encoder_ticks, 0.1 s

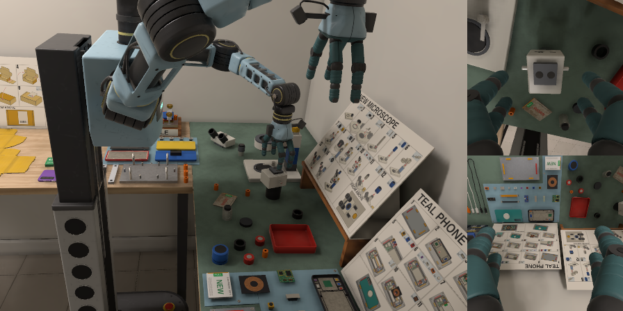R joints 160 43 -140 73 -50 110 105, 442 -359 1341, 0 0 -100, 0 100 0, 112, tips 19 -66 131, 19 66 131, -19 66 131, -19 -66 131. L joints 85 28 -97 90 -95 81 -10, 491 90 950, 0 0 -100, 30 -95 0, 85, tips 19 50 131, 19 -50 131, -19 -51 131, -19 50 131. Torso joints 763. Base. Camera 169 -1008 1530, 14 88 -46, 99 -12 7
3866,2542,456,2880,1484,3299,3246,112,19,-66,131,19,66,131,-19,66,131,-19,-66,131,3011,2370,946,3069,968,2965,1931,85,19,50,131,19,-50,131,-19,-51,131,-19,50,131,763,0,0,2048

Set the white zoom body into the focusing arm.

3866,2541,456,2880,1484,3299,3246,112,19,-66,131,19,66,131,-19,66,131,-19,-66,131,3000,2369,939,3065,959,2952,1930,80,19,46,131,19,-46,131,-19,-46,131,-19,46,131,763,0,0,2048
